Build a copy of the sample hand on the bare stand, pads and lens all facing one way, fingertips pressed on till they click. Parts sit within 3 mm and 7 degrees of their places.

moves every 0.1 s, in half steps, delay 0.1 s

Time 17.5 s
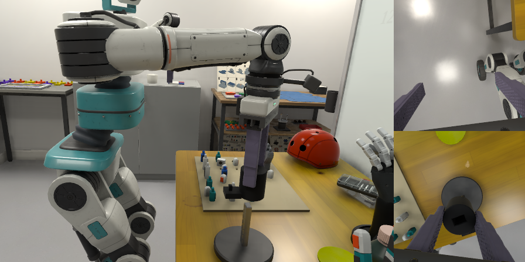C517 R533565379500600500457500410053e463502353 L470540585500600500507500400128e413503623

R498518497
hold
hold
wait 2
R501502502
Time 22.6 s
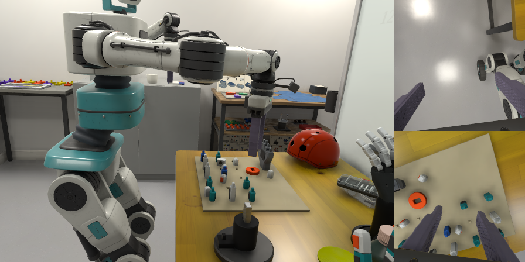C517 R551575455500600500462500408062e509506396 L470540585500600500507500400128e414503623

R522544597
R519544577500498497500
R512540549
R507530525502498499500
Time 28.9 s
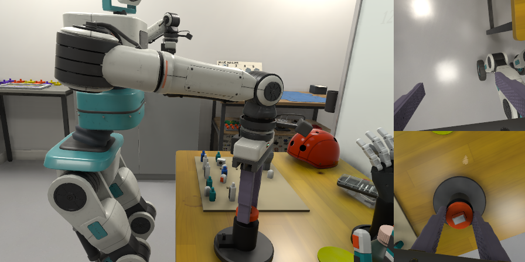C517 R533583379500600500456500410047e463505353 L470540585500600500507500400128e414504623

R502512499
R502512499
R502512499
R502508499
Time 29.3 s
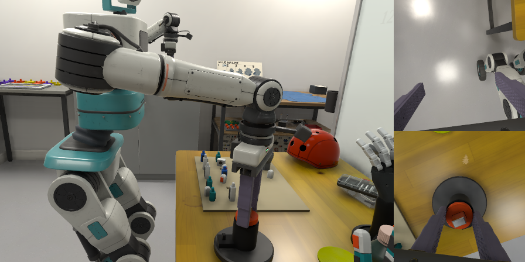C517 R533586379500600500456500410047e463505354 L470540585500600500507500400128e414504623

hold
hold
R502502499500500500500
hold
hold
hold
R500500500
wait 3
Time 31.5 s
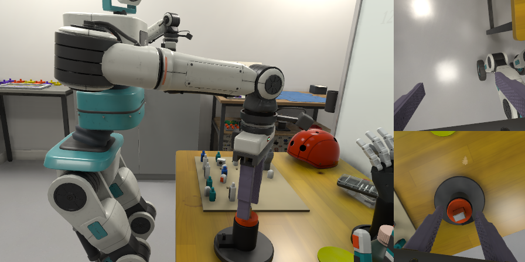C517 R533577379500600500454500411058e463503353 L470540585500600500507500400128e414504623

R495468592500540500500
R495480615500546500500
R495490628501548502500
R493500632501546502500e571500536
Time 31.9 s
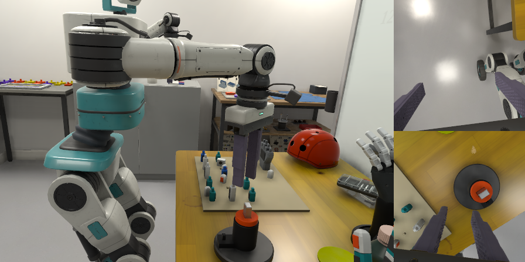C517 R532570404501600499426500432044e473504357 L470540585500600500507500400128e414504623

R493506632501544502500e574500544
R493508632503544500500e576504552
R493512632503544500500e578504561
R495514630503544500500e579510576
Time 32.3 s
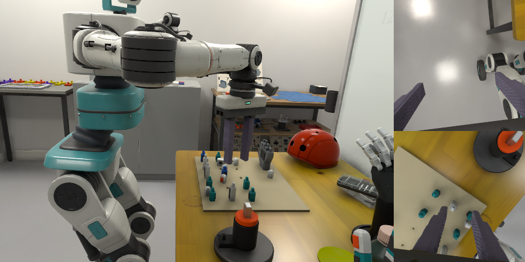C517 R531571429500600500410500456044e490504369 L470540585500600500507500400128e414504623

R495516630500544500500e575512581
R494520629500542500500
R494524629502544499500
R495528628502546499500
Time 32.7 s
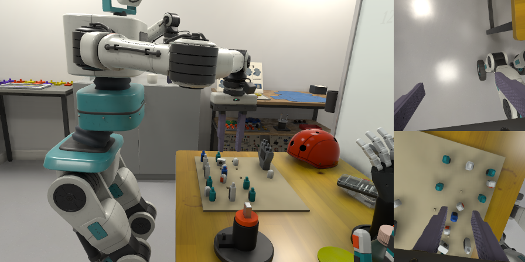C517 R530576461500600499400500491044e506507390 L470540585500600500507500400128e414504623

R493534622503546500500
R495536605502542499500
R496538584502538499500
R499536554502528499500
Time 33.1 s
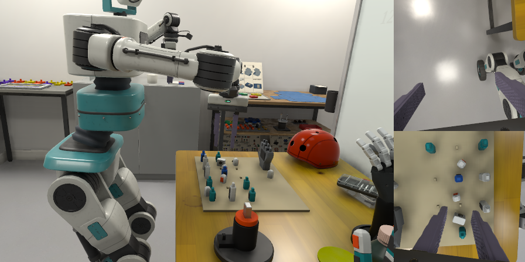C517 R528584484500600499403500523044e513512411 L470540585500600500507500400128e414504623

R499530528502516499500
R501516512
hold
hold
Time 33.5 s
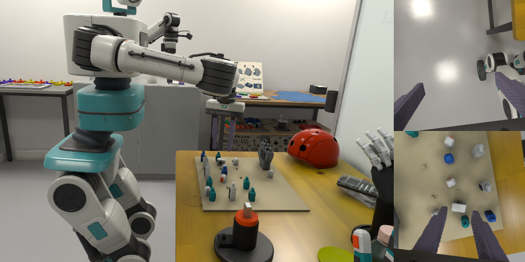C517 R528588488500600499405500530044e514515415 L470540585500600500507500400128e414504623

R499502498
R502516499
R503532500
R501544502
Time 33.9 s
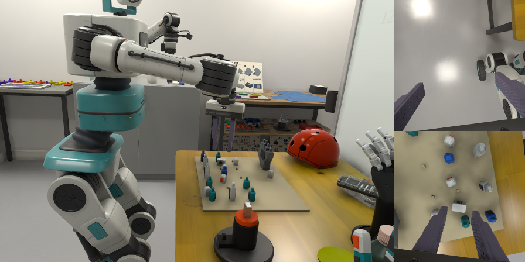C517 R529591488500600500405500530044e513516415 L470540585500600500507500400128e414504623

R501548502
R500542500
R500530500
R500520500
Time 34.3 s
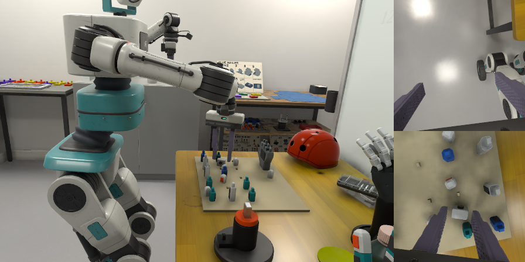C517 R528600488500600500404500529044e513521416 L470540585500600500507500400128e414504623

R503512500502500499460
R500506500500500500460
R500502500500500500460
R500500500
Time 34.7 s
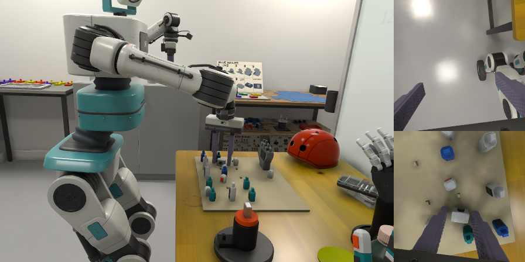C517 R529602488500600500404500529029e512522416 L470540585500600500507500400128e414504623

R500500500500500500490
R500500500500500500490
R500496500500500500490
R501478494500502500500
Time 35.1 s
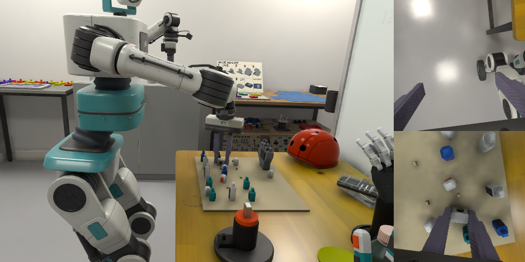C517 R529601488500600500404500529029e512521416 L470540585500600500507500400128e414504623

R498458484500506500500
R497442454500518500500
R496434420500532500500
R494438394501538502500
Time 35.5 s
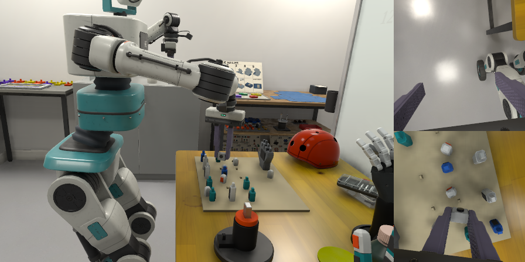C517 R528588476501600501411501545029e511516405 L470540585500600500507500400128e414504623

R492448382500536503500
R493456376497536502500
R490464373497536502500e440472400
R492468372498536501500e430470403
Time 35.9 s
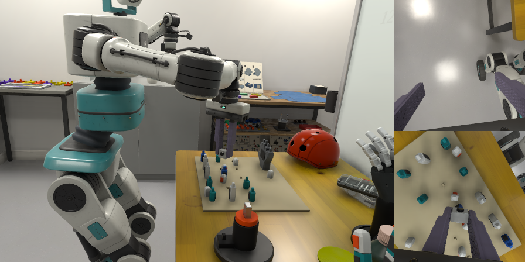C517 R526580452501600500424500565029e500510381 L470540585500600500507500400128e414504623

R492474372498536501500
R491480371498534501500
R492482369498534501500
R492488369498536501500
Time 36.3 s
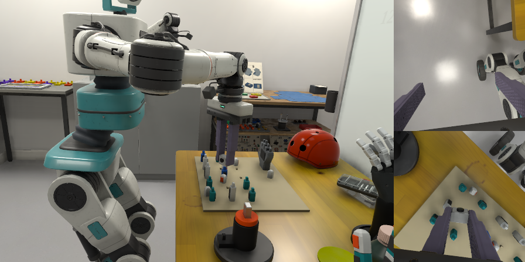C517 R525574420501600500447500585029e481506362 L470540585500600500507500400128e414504623

R492494369498536501500
R492500369500536500500
R492510372500538500500
R493528376498540501500
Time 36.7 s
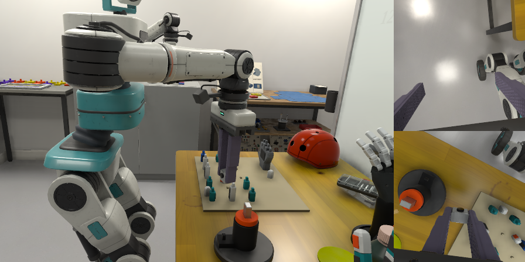C517 R523575392500600501473499596029e461504353 L470540585500600500507500400128e414504623

R494544388498538501500
R496560422497528500500
R498568458497518500500
R499558483
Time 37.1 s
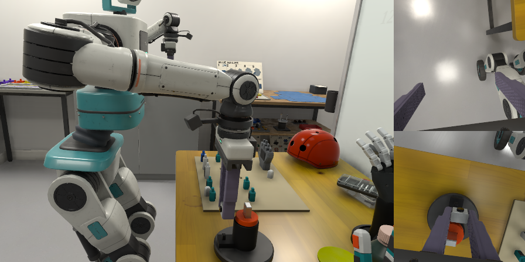C517 R522587378500600500491500600029e454504351 L470540585500600500507500400128e414504623

R499542496499502498500
R500520500
R500506503
hold
